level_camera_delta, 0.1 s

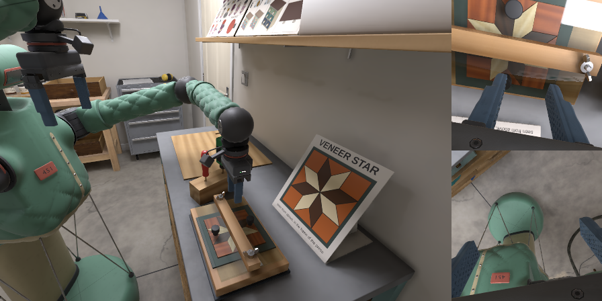R -345 143 470, 0 100 0, -2 0 -100, 110. L 27 396 506, 1 100 0, -30 1 95, 44. Camera 553, 0 45 89, 100 0 0

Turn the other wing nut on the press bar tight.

R500500501 L478500538500481501500
